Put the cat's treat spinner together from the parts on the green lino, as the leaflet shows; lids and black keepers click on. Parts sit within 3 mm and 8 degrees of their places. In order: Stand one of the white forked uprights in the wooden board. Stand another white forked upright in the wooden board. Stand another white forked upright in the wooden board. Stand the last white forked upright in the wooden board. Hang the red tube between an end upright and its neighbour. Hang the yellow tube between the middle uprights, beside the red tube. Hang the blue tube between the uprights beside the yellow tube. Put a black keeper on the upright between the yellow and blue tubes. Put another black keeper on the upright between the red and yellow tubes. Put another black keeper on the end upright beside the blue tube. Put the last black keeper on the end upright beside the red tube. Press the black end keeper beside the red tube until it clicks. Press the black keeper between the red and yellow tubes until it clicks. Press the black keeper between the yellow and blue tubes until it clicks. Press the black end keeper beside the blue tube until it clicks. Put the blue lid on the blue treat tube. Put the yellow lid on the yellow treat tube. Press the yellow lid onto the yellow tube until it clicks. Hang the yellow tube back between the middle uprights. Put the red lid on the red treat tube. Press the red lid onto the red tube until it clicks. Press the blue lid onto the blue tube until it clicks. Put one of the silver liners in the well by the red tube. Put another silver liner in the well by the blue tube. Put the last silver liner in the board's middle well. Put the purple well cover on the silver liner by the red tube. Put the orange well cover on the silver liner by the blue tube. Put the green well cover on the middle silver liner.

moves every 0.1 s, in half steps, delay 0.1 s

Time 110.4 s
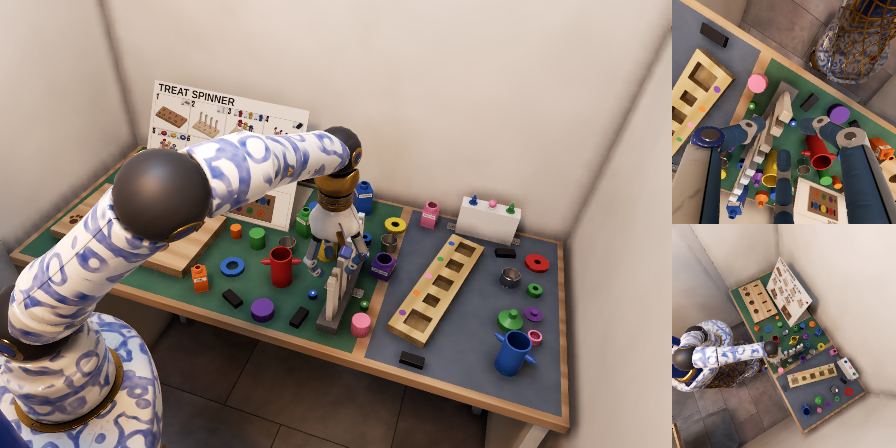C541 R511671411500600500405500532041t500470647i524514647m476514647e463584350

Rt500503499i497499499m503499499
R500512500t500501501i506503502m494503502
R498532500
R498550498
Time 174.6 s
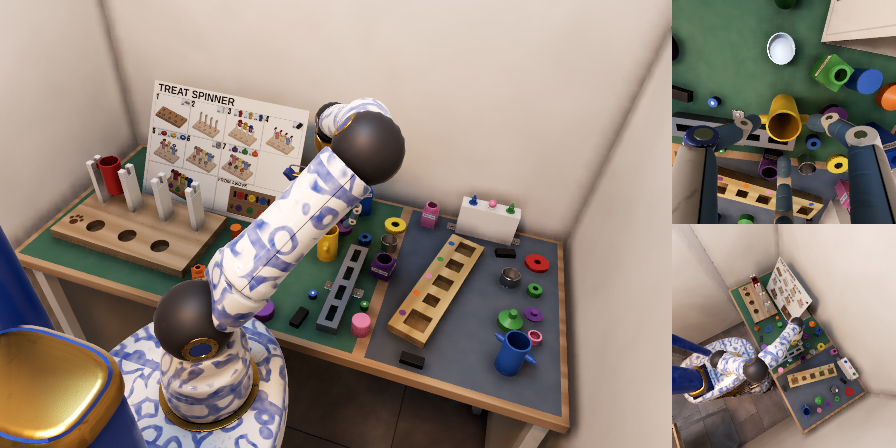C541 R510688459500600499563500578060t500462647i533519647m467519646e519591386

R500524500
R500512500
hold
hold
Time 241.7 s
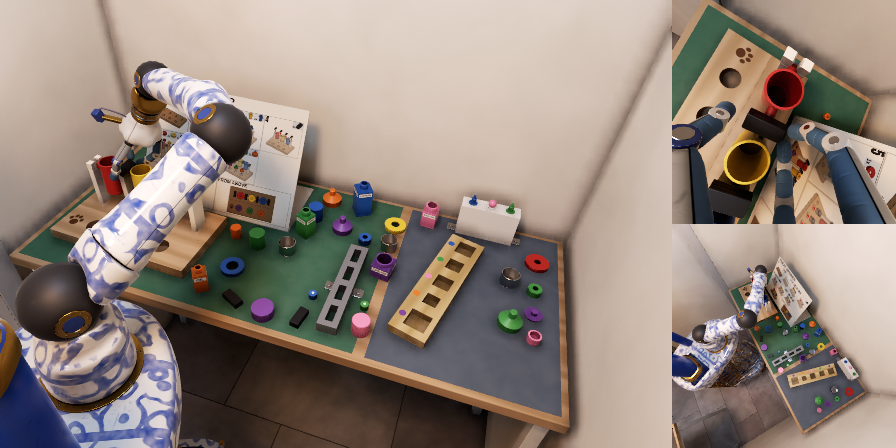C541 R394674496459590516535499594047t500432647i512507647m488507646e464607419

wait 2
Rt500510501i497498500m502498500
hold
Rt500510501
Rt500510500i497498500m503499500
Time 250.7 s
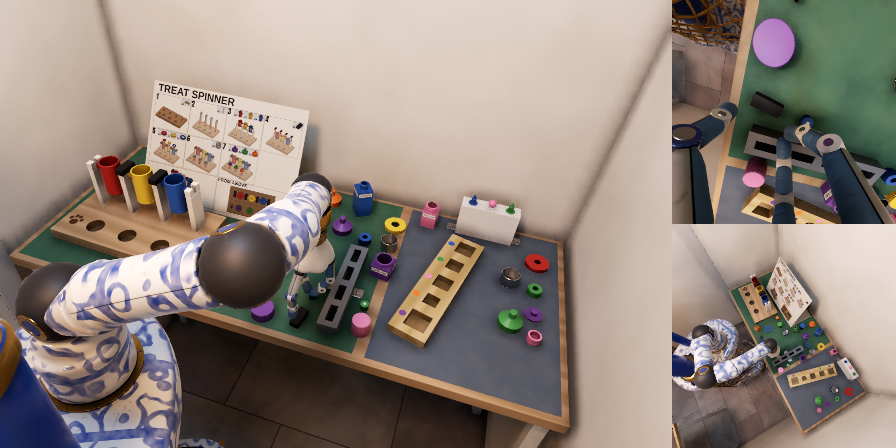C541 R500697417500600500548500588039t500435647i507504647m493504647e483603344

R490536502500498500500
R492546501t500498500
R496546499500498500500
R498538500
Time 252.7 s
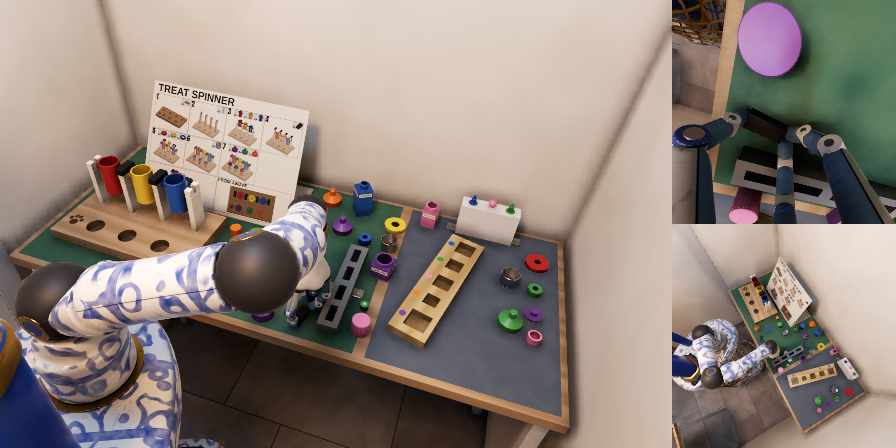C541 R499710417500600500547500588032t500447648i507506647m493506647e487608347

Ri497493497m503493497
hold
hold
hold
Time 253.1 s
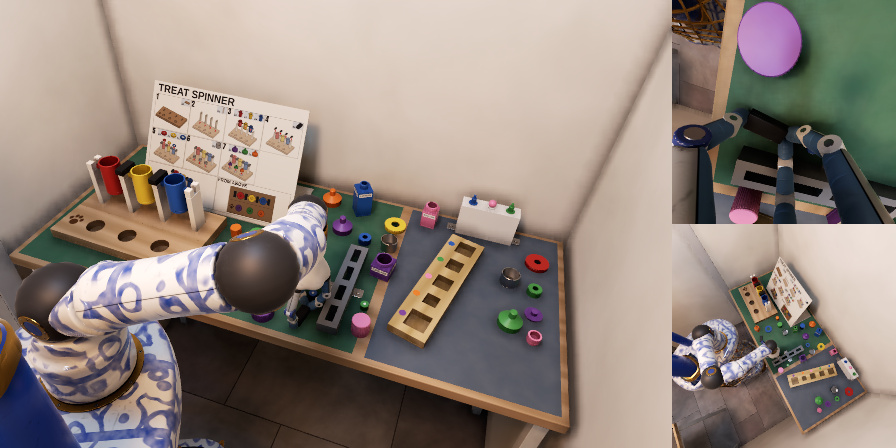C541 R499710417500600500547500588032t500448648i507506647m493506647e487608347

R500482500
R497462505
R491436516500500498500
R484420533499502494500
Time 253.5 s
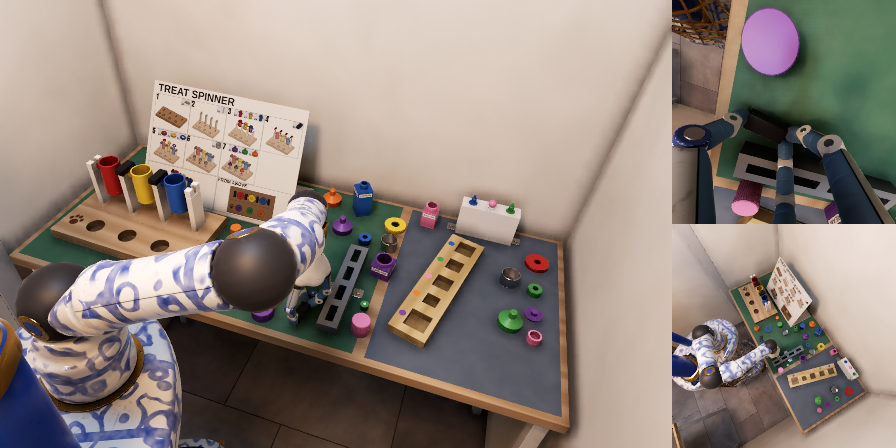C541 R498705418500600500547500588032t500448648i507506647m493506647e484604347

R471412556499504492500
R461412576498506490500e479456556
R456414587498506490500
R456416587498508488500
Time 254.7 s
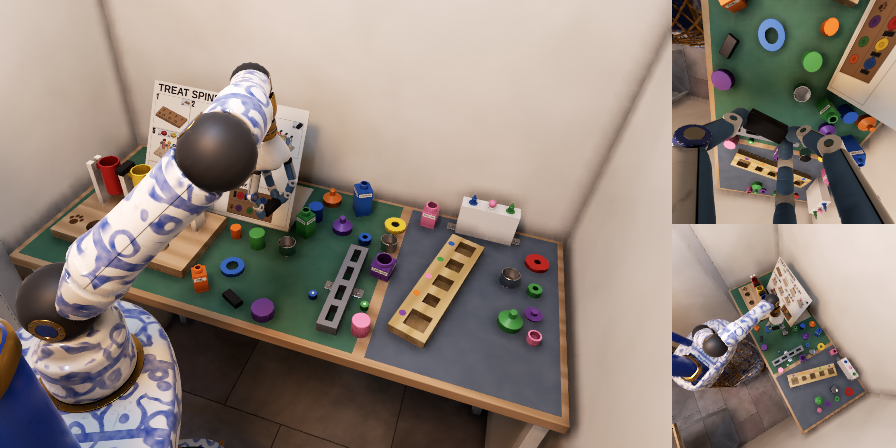C541 R482665452515599496554495584032t500448648i507506647m493506647e473587375

R500500500
hold
hold
B501502506
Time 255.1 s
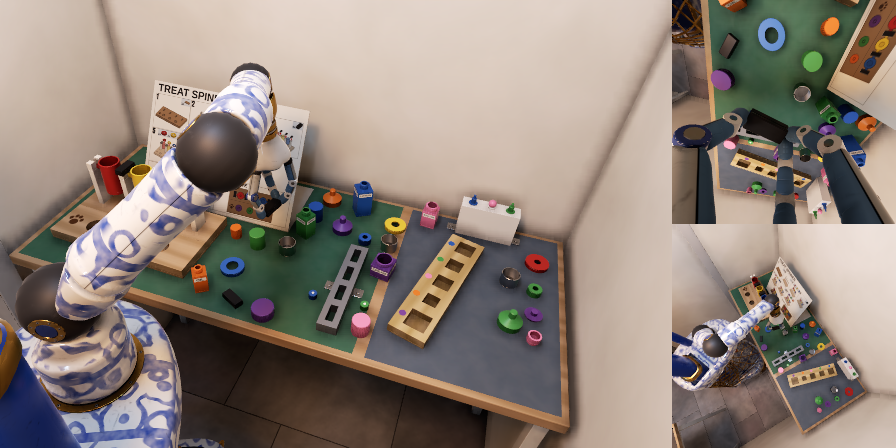C541 R482665452515599496554495584032t500448648i507506647m493506647e473587375

B503507520
B506513538
B508518553
B509521562
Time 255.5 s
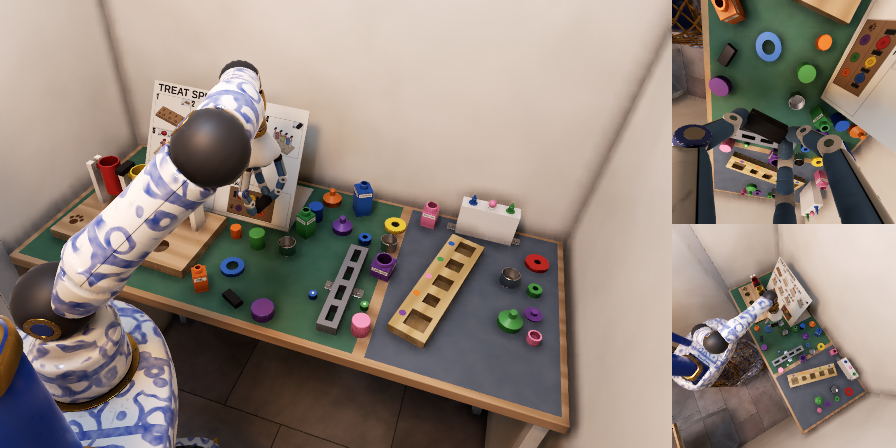C541 R471665458515599497547495588032t500448648i507506647m493506647e465587382

B509521562
B508518555
B506513541
B503507523
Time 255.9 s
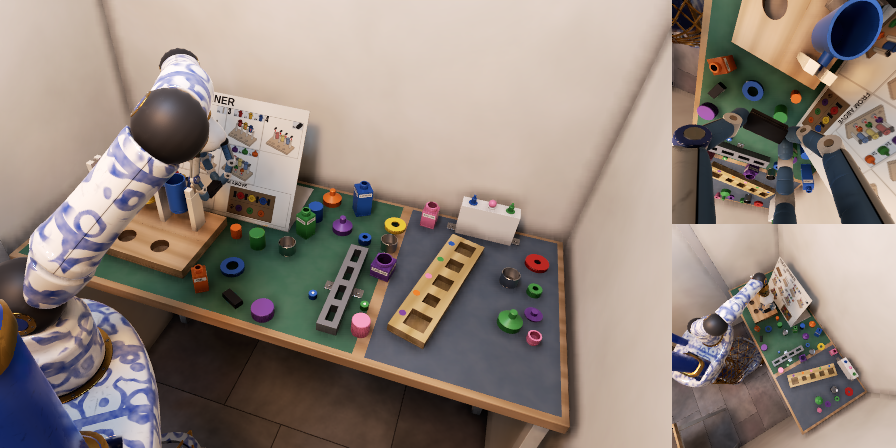C541 R446665468516599500534495594031t500448648i507506647m493506647e454587390

hold
hold
hold
hold
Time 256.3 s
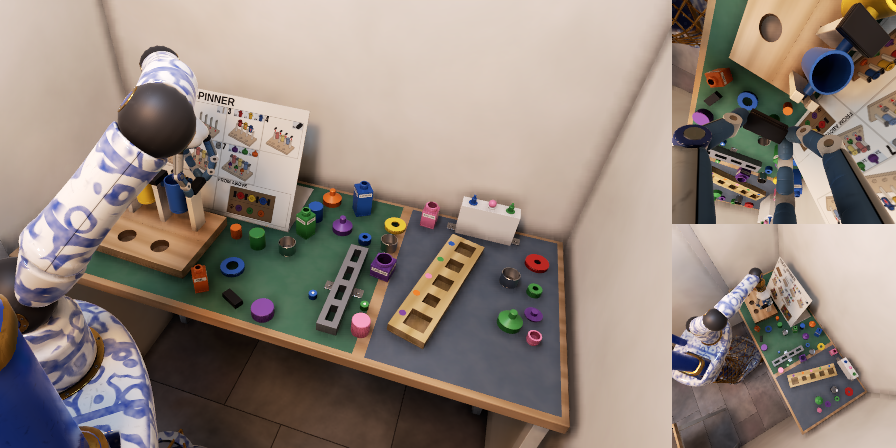C541 R440665469516599500530495595031t500448648i507506647m493506647e450587393

hold
hold
hold
R481498520501504496500
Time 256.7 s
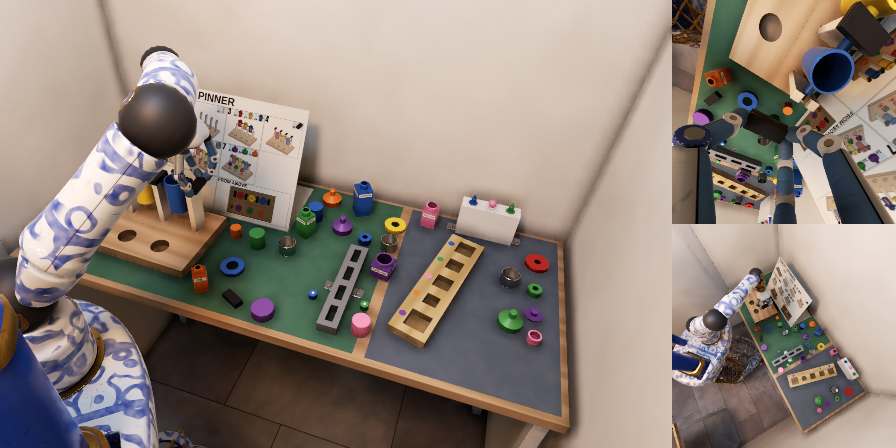C541 R440665469516599500530495595031t500448648i507506647m493506647e450587393

R464496539500506490500
R456504548500506488500
R463512543502506489500
R478512524
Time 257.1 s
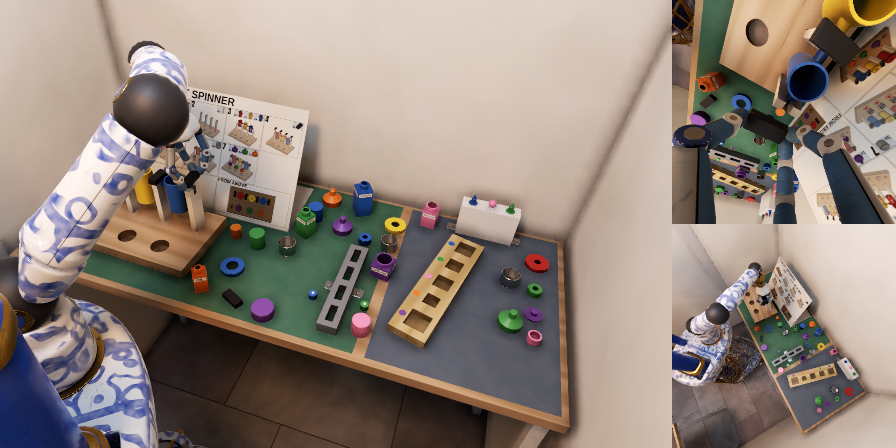C541 R434666476521598499533494594031t500448648i507506647m493506647e446587401

hold
R500502500
hold
hold
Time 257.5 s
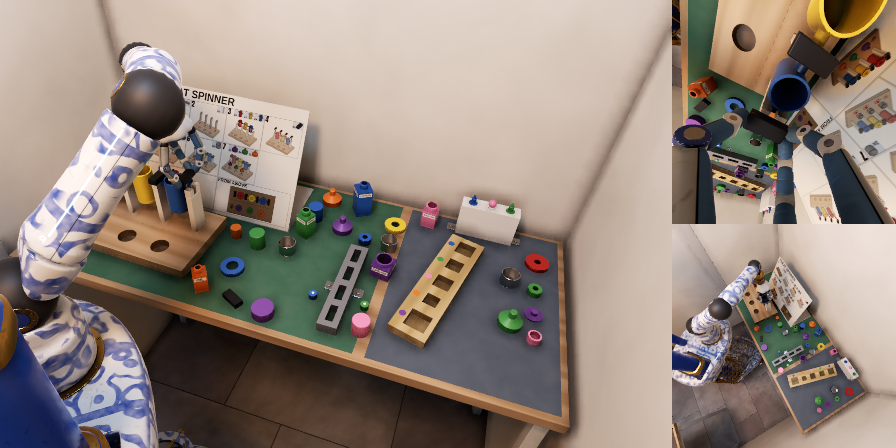C541 R431667479524597500534492594031t500448648i507506647m493506647e444588405

hold
hold
hold
hold
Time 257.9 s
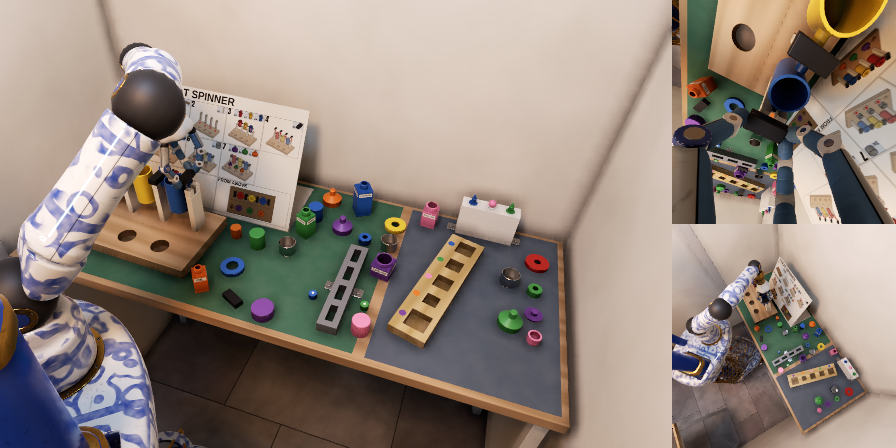C541 R432667479523597500534492594031t500448648i507506647m493506647e444588405

hold
hold
hold
hold
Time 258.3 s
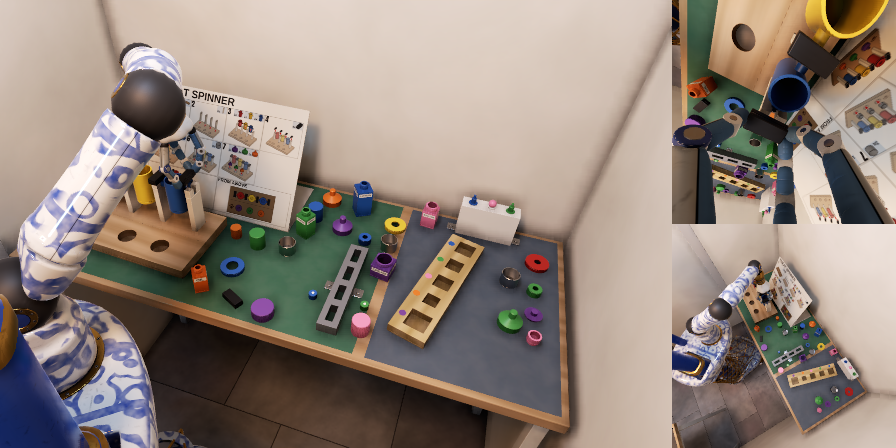C541 R432667479523597500534492594031t500448648i507506647m493506647e444588405

hold
hold
hold
R505504503
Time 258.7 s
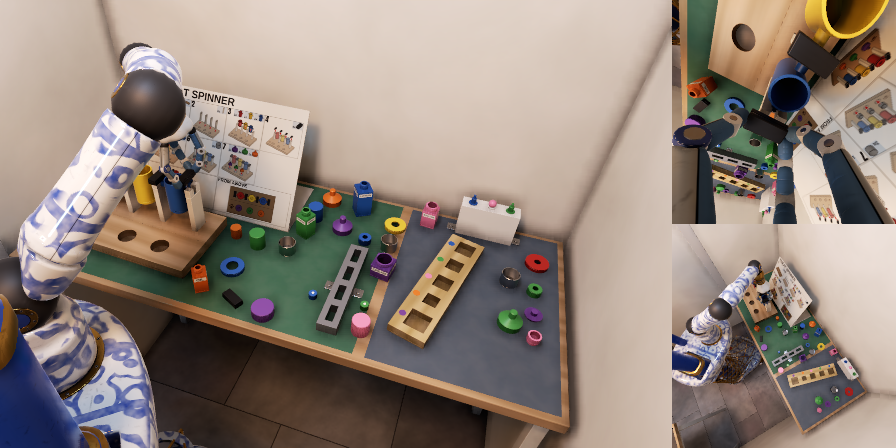C541 R432667479523597500534492594031t500448648i507506647m493506647e444588405

R507510505502498500500
R507514505
R502514502
R500514500
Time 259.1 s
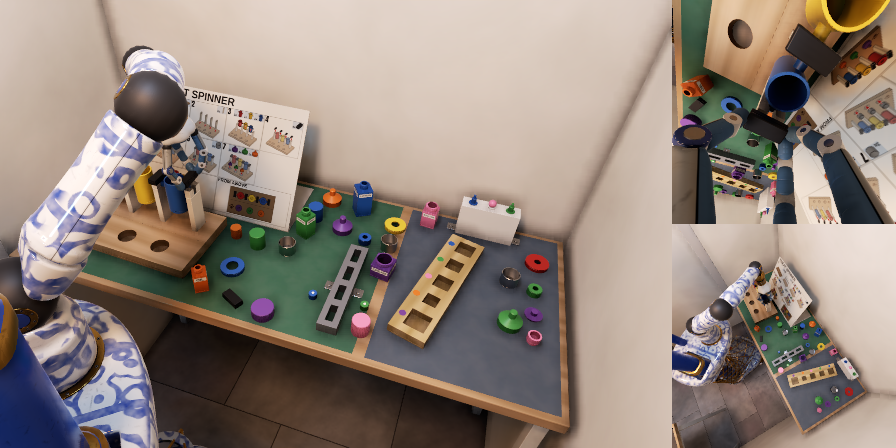C541 R433670480524597501533491594031t500448648i507506647m493506647e445589405

R500514500
R500510500
hold
R507502503
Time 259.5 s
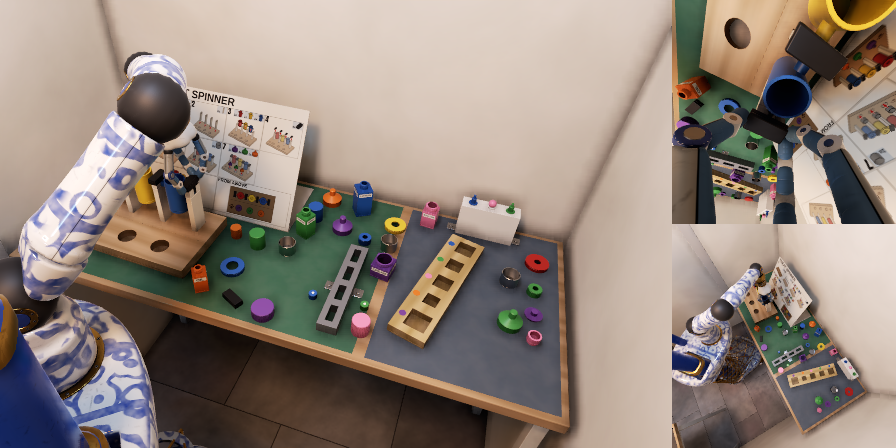C541 R433672480524597501533491594031t500448648i507506647m493506647e445589406

R511500504
R509500503500500502500
R504500501499500506500
R506502501501500516500
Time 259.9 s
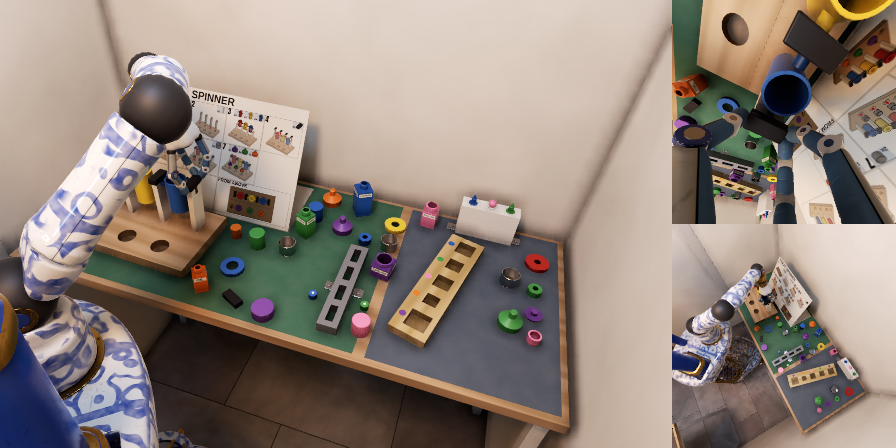C541 R434672480523597501533491594031t500448648i507506647m493506647e446590406

R508504501501500526500
R506506499501500530500
R502508500499500529500
R502506500499500518500
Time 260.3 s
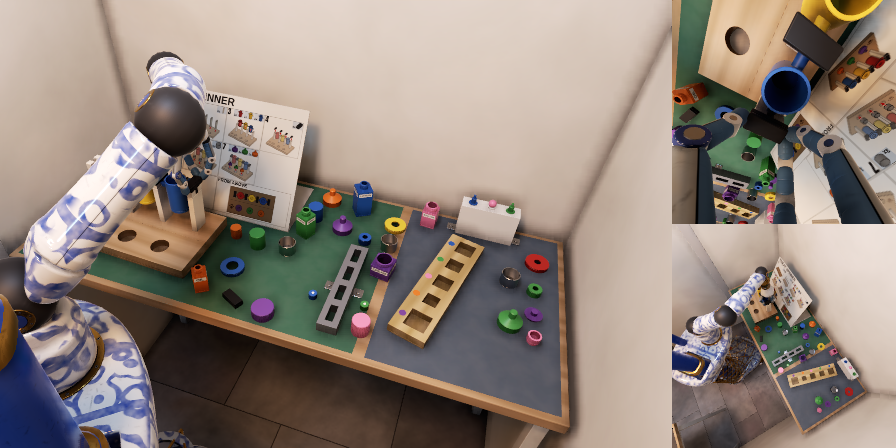C541 R435673480505600501534497594031t500448648i507506647m493506647e453595402

hold
R500500498
hold
R500500500
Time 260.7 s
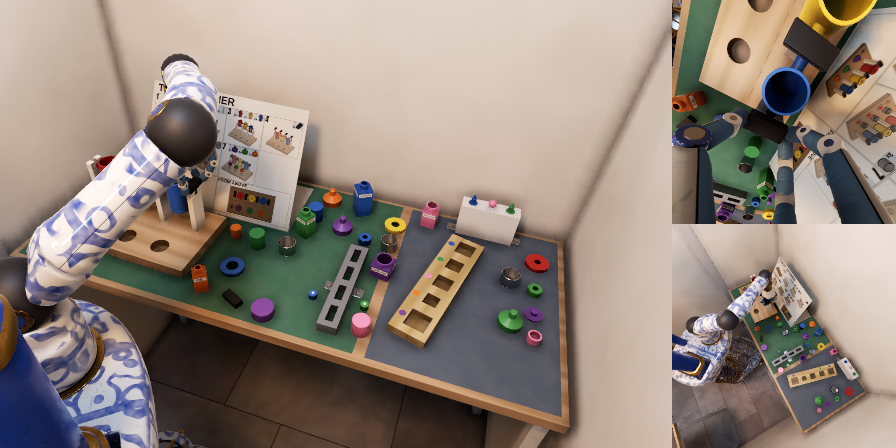C541 R434674480499600501534499594031t500448648i507506647m493506647e454596402

hold
Rt500491499i503501500m497501500
hold
Rt500491499
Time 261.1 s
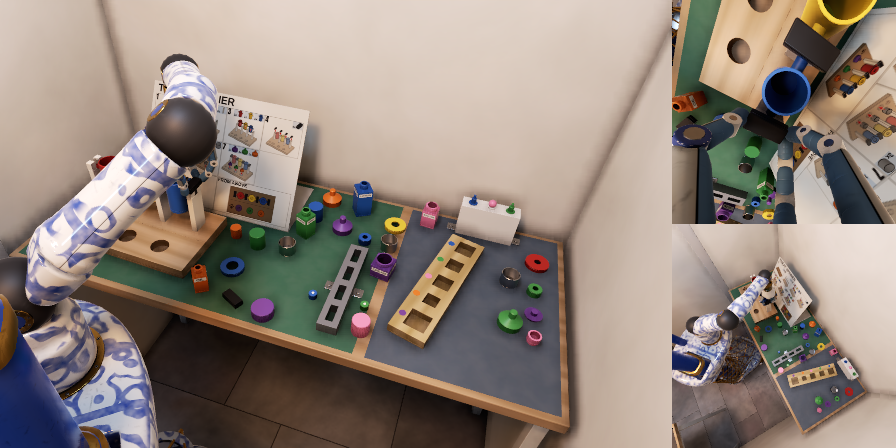C541 R434674480499600501534499594032t500447648i507506647m493506647e454596402

Rt500491499i502502500m498502500
Ri502501500m498501500
Ri502500500m498500500
Rt500497500
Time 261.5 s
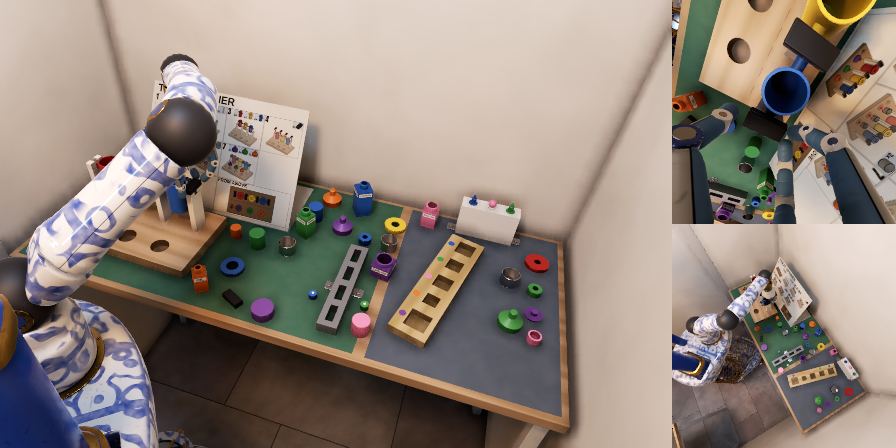C541 R435674480500600501534499594044t500435647i510508647m490508647e454596402

hold
hold
hold
hold
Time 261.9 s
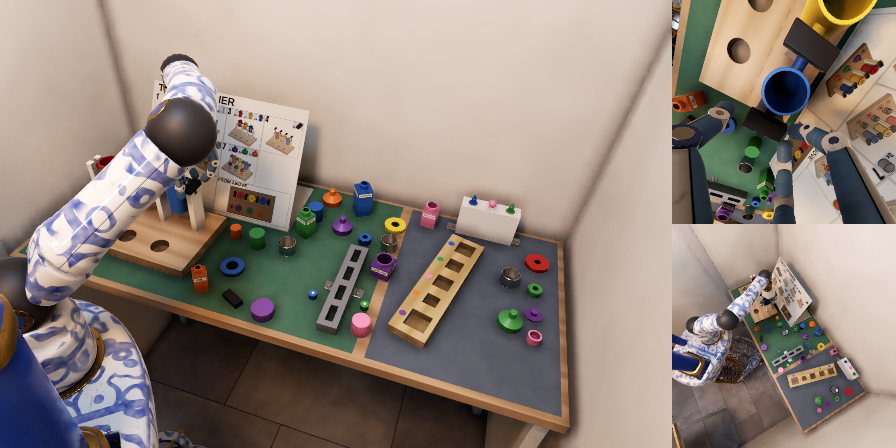C541 R435674480500600501534499594048t500432647i512507647m488507647e454596402

R500488500t500503500
R501474496
R505458485500494500500
R513452467500486500500
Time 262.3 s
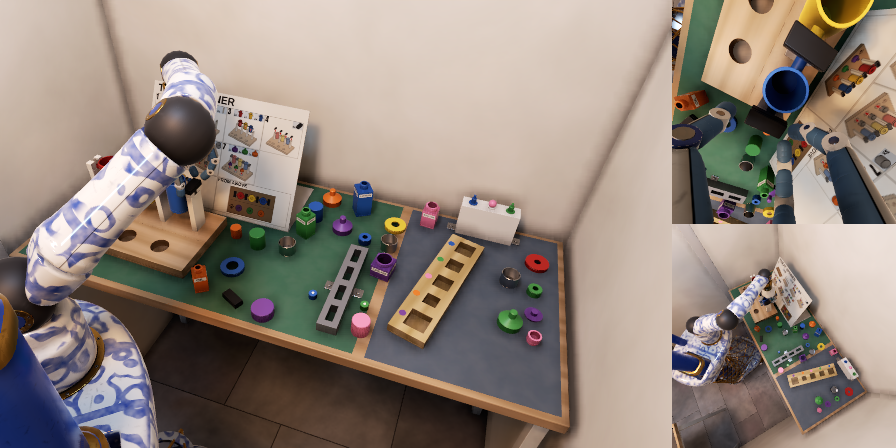C541 R435672480500600501534499594046t500434647i512507647m488507647e454595401

R525470435500470500500
R536496406500454500500e535496411
R543520397498442498500e544514405
R541536399498436498500
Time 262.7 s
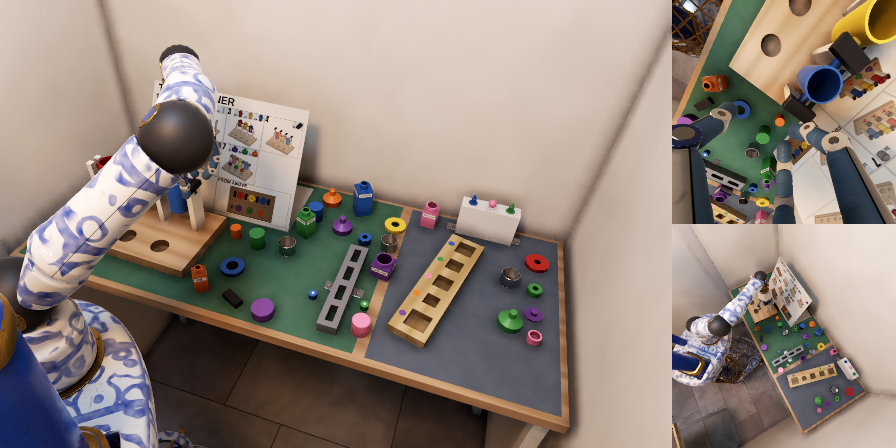C541 R440666465500600502510498599046t500435647i512507647m488507647e460593383

R538546406498434498500
R537548408498434500500
R537552408496434501500e532546415
R536556406498436498500e527552412
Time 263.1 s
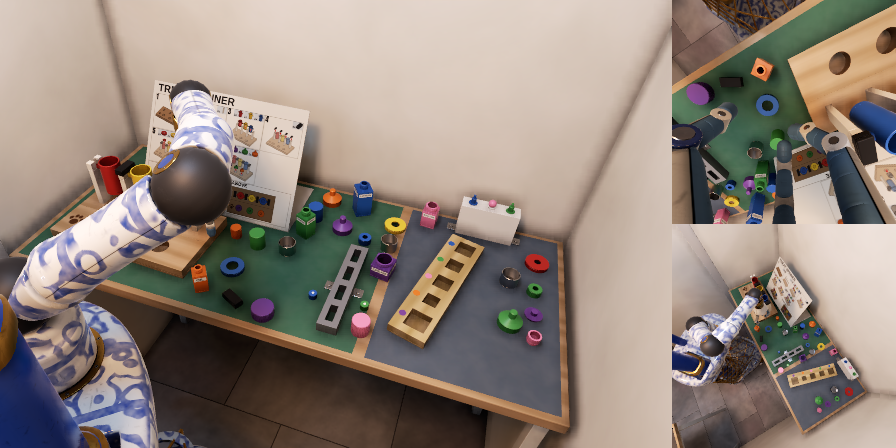C541 R447674448500600502469498595046t500435647i512507647m488507647e465598369

R534568415498444498500
R528578428498454498500
R519578456498470500500
R509566480498486500500e516538489
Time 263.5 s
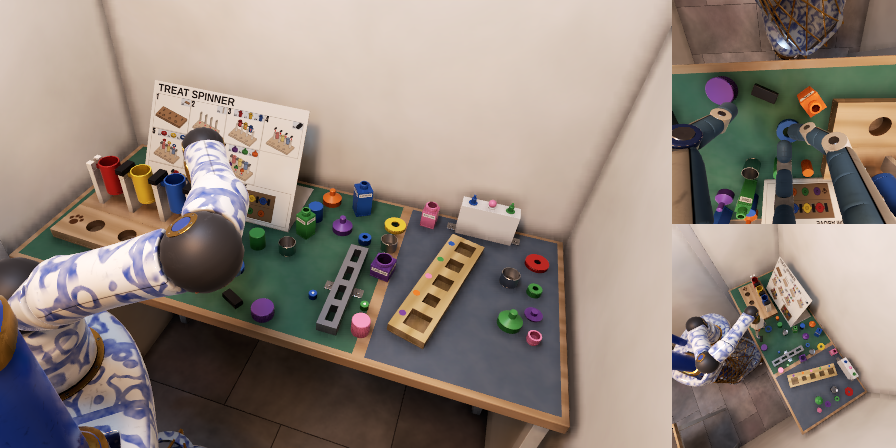C541 R454690429500600501432499573046t500435647i512507647m488507647e471611351

R503540493e511522502
R500518500500500498500
hold
hold
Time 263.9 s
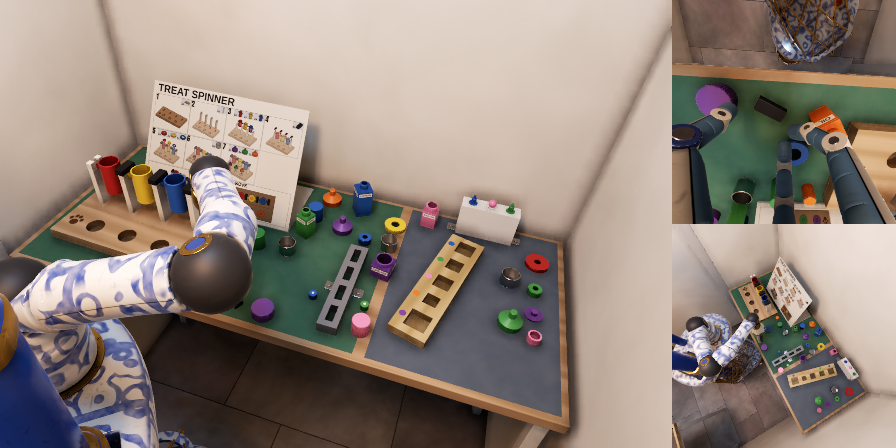C541 R455697427500600500429500570046t500435647i512507647m488507647e472614351

R500498500500500500500
hold
hold
R500500500
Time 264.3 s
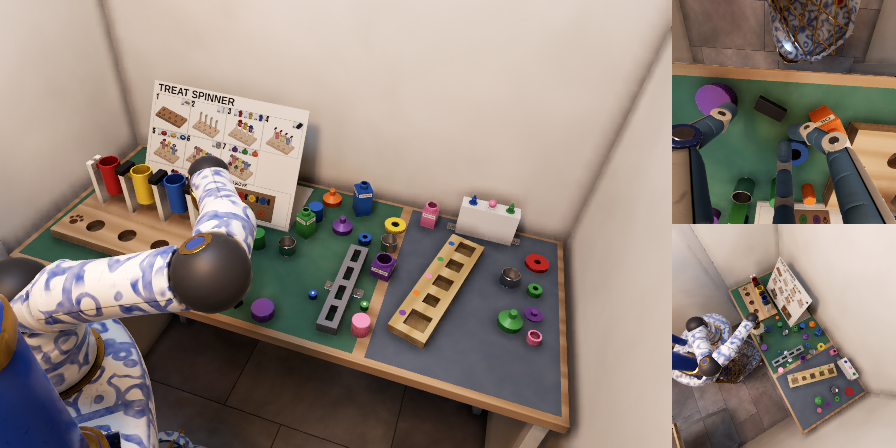C541 R455697427500600500429500570046t500435647i512507647m488507647e472614351

hold
hold
R498516500t500498500
R494534503e503498516
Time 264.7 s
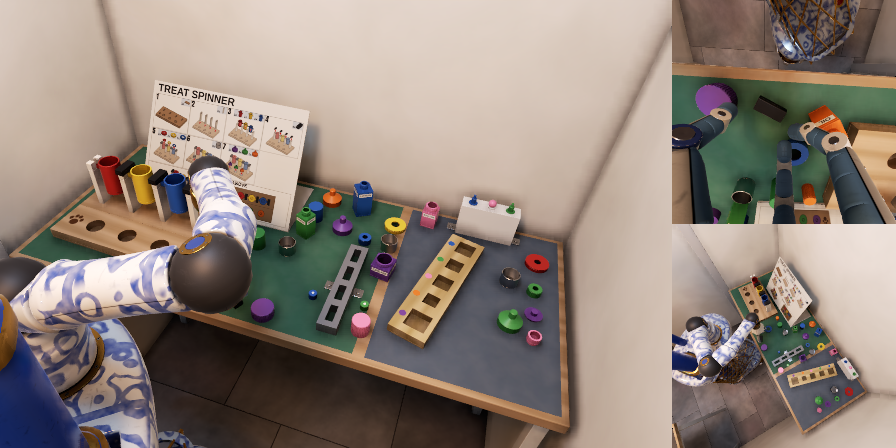C541 R455697427500600500429500570046t500435647i512507647m488507647e472614351

R494546503t500498500e500492522
R498546500e502498520
R500538500500502500500t500499500
R500526500
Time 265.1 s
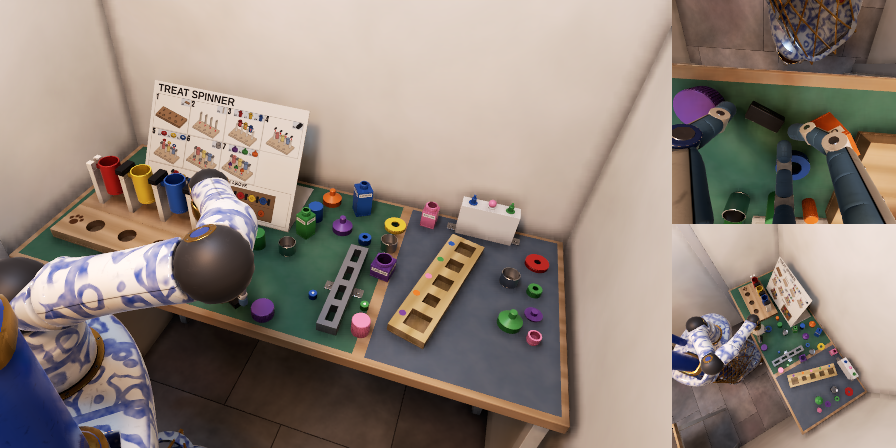C541 R454706428500600500429500570047t500433647i512507647m488507647e472613355

R500514500
hold
R500500500
hold
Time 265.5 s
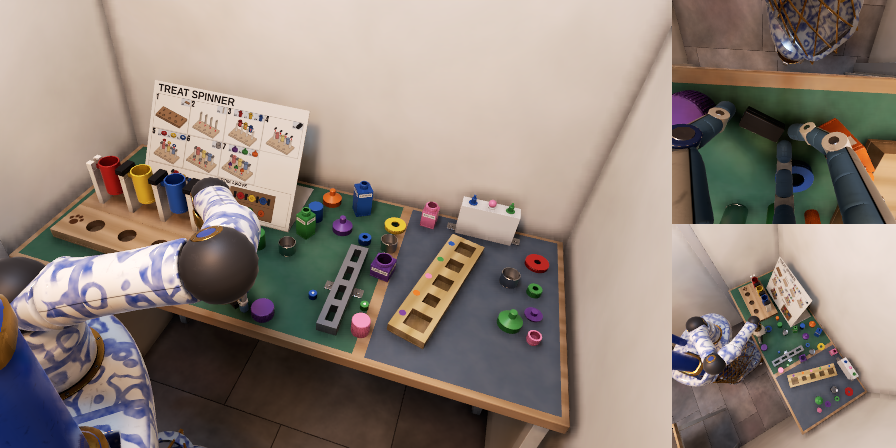C541 R454709428500600500430500571048t500432647i512507647m488507647e473615356

hold
hold
hold
hold
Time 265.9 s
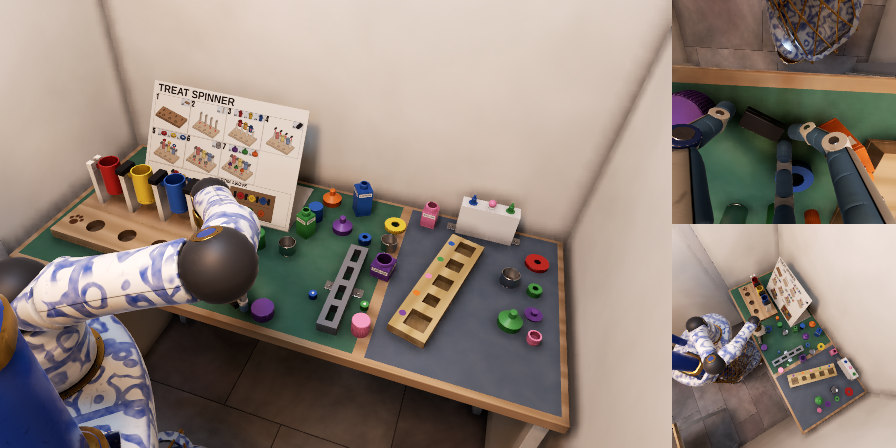C541 R454709428500600500430500571048t500432647i512507647m488507647e473615356

hold
Rt500510501i498498500m502498500
hold
Rt500510501
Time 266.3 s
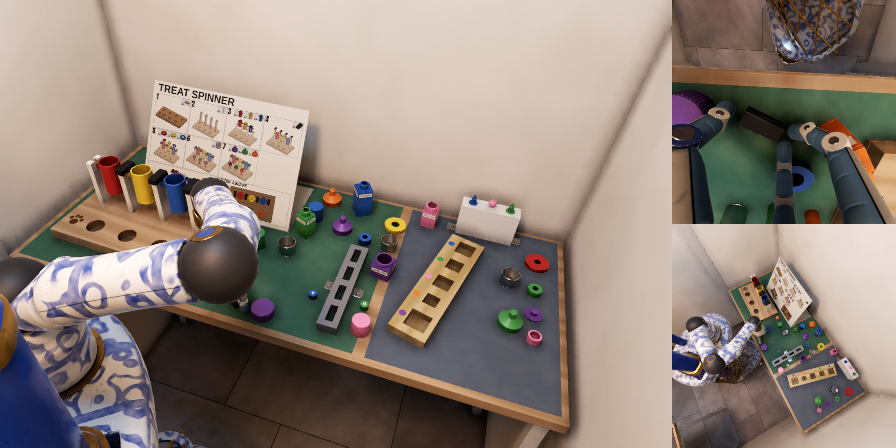C541 R454709428500600500430500571044t500436647i511506647m489507647e473615356

Rt500510500i497498500m503499500
Rt500510500i497498500m503499500
Rt500510500
Rt500510499i496497498m503497499
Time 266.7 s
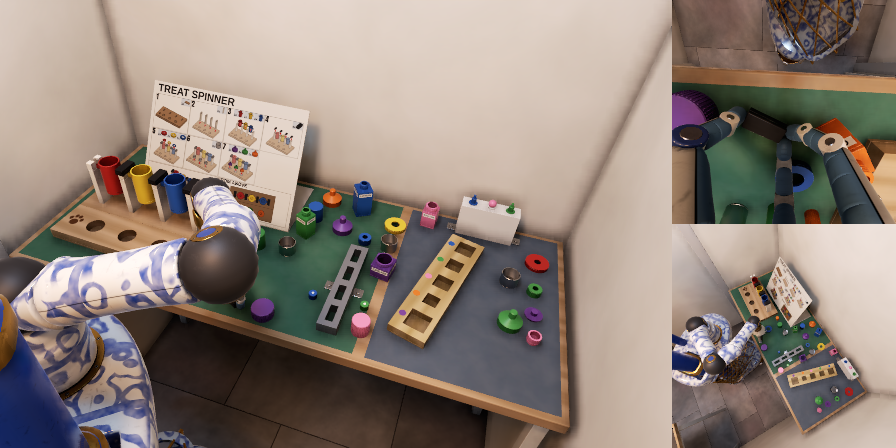C541 R454709428500600500430500571035t500446648i509506648m491506647e473615356

Rt500511499i495496497m503496499
Ri495495497m503494498
Ri496493497m503493498
Rm503493497
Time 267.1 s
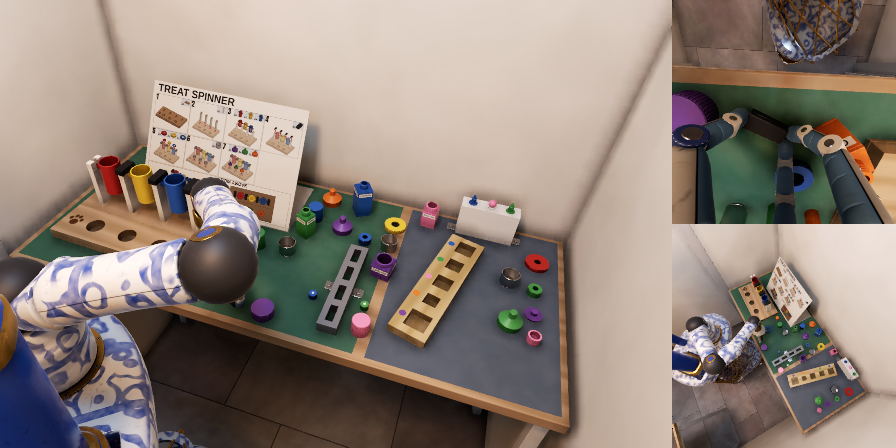C541 R454709428500600500430500571033t500448647i508507648m491507648e473615356

hold
hold
hold
hold
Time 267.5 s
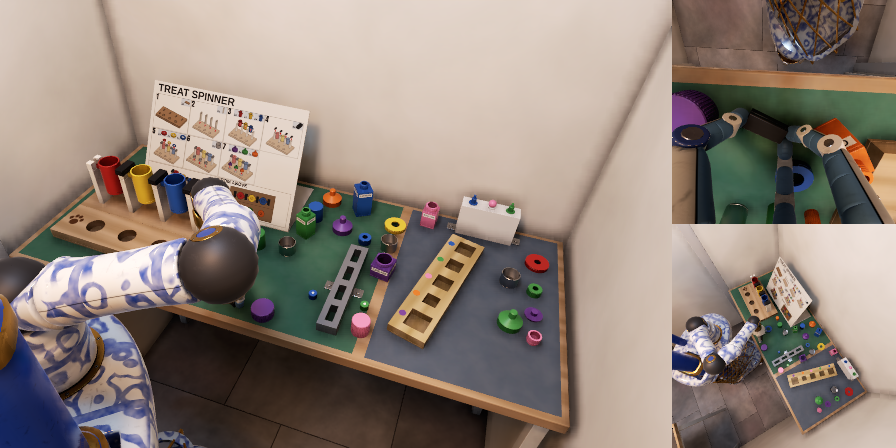C541 R454709428500600500430500571033t500448647i508506648m492506648e473615356

R500484500
R498464502
R489440508500504500500
R477422518502508500500
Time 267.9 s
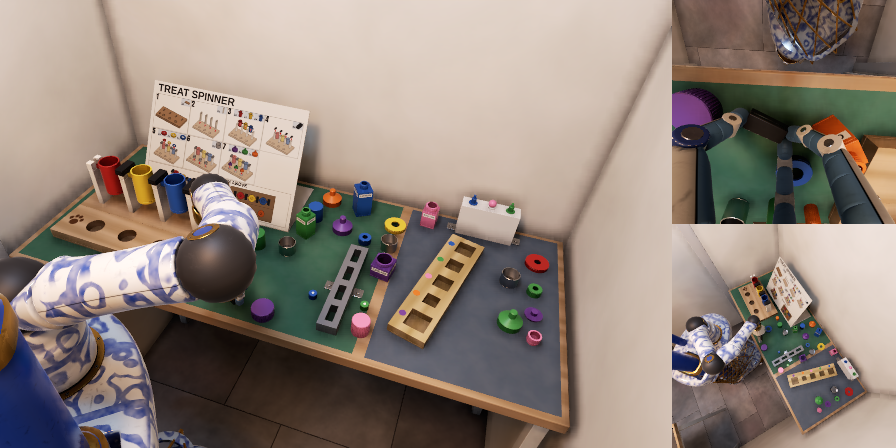C541 R454706428500600500430500571033t500448647i508506647m491506648e472613355

R457416534504516499500e479456522
R440420551504522497500e481456544
R426430564504526497500
R419440569506530497500
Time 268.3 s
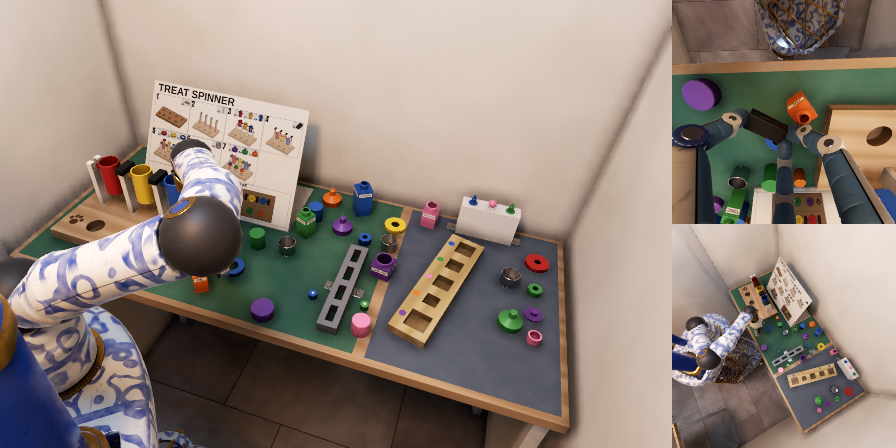C541 R446690434502600502437499578033t500448647i508506647m491506648e468604359

R415446570506534497500
R415446572508536497500e456452585
R414450574508536497500e450456586
R414454574507536495500e440458588
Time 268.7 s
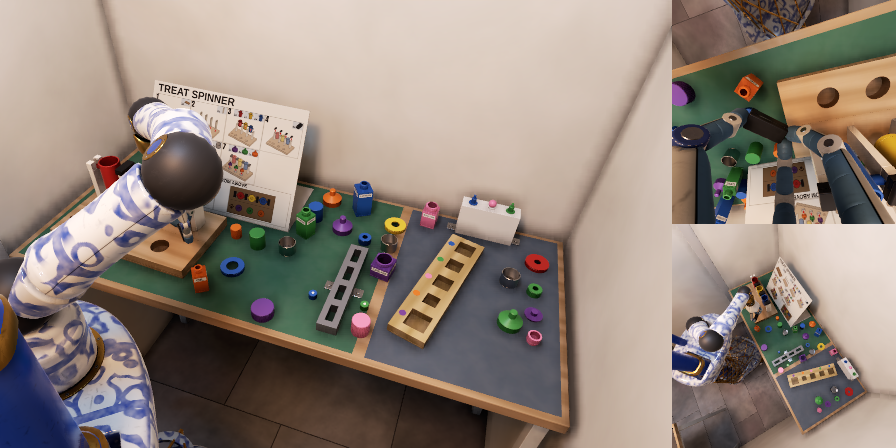C541 R430678449506600505458498591033t500448647i508506647m491506648e460592377

R411458573505538495500e430462589
R410462575505540495500e425470590
R410468577505538495500e423482591
R408474577505538493500e421494593
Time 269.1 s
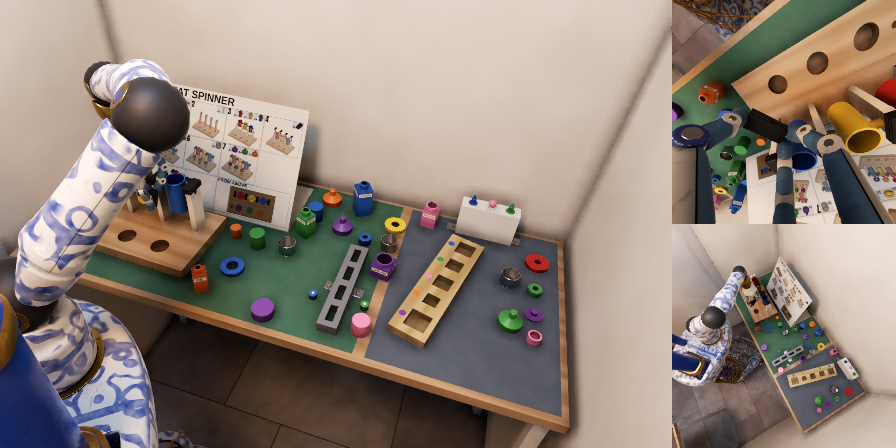C541 R412669465512599506484496599033t500448647i508506647m491506648e446584396

R406482578505536493500
R406486579505534493500
R406492579505532493500
R408496579503530495500
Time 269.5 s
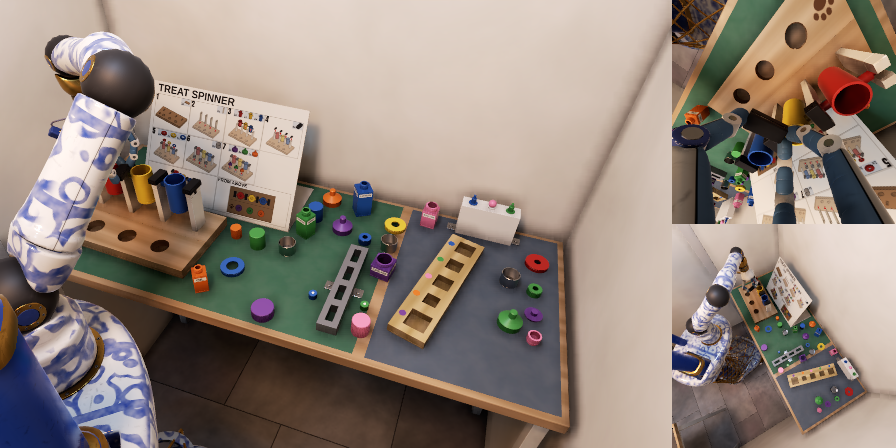C541 R391664483519598503513494599033t500448647i508506647m491506648e424587421

R410498579503526495500
R416500574501522496500
R431508557501514496500
R454518541502508498500
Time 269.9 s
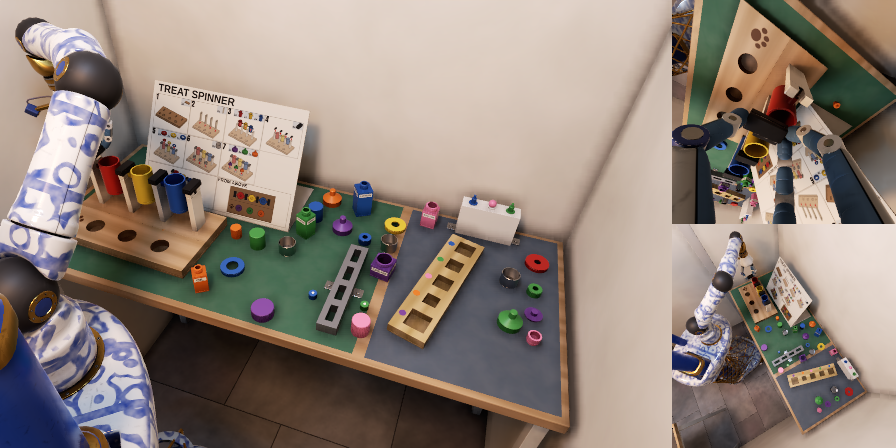C541 R373664499523597499531493595033t500448647i508506647m491506648e405598436

R479516522
R493510507
hold
R502500500
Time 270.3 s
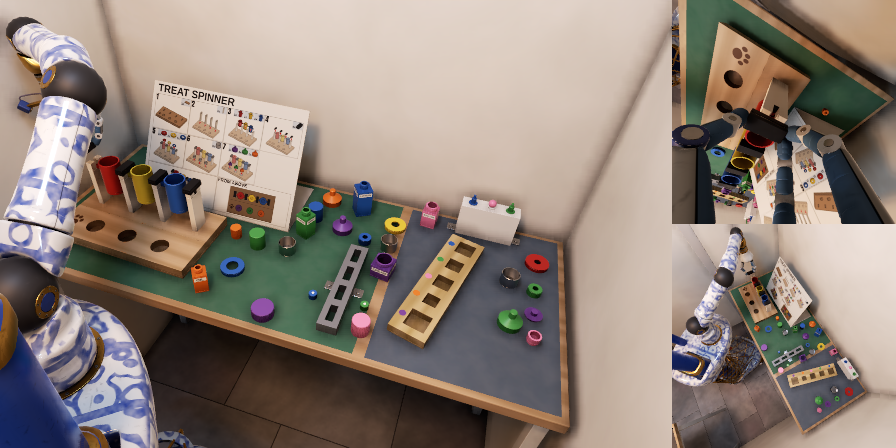C541 R368667503524597499533493594033t500448647i508506647m491506648e402601438

hold
hold
hold
hold
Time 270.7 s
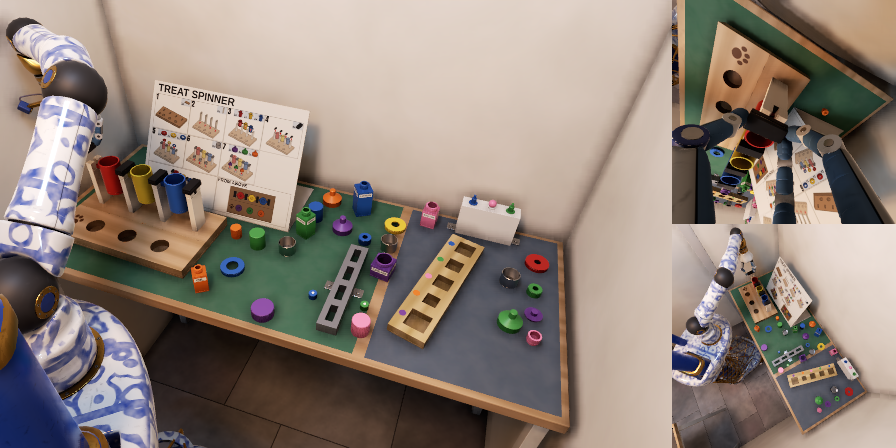C541 R368667503524597500533492594033t500448647i508506647m491506648e402601438

hold
hold
hold
R507510503502502500500
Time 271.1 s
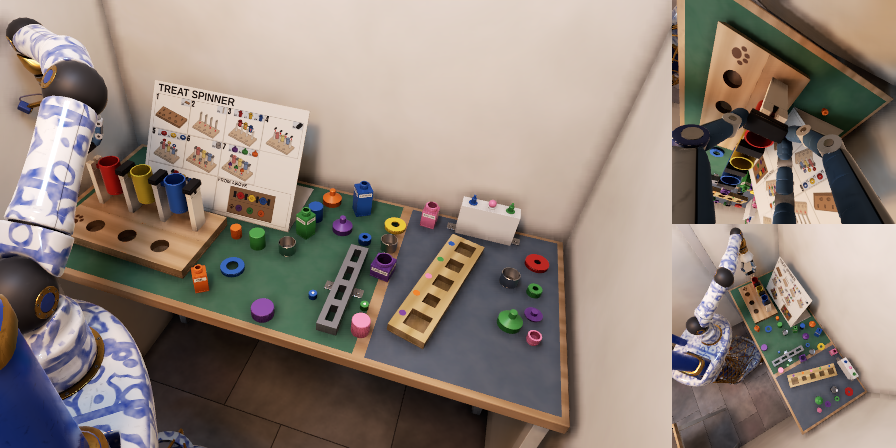C541 R368667503524597500533492594033t500448647i508506647m491506648e402601438

R511518506504504499500
R509520505
R502516502
R500514500
